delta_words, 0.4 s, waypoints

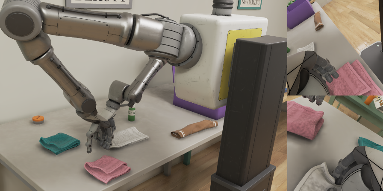R -120 649 1310, 15 99 5, -75 15 -64, 10, tips 17 40 132, 24 64 134, 7 68 135, -11 65 131. L -130 564 1080, -5 99 -16, -65 -15 -75, 63, tips 12 -11 134, 25 -90 136, 7 -91 135, -12 -92 131. Base. Camera 667, 2 31 95, 100 -7 0

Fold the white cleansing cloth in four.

R right 1 away 2 tipaway 0 close 10t501514495i499490497m499493498r500496500 L right 0 open 1t500500500i500500500m500500500r500500500 B500500500
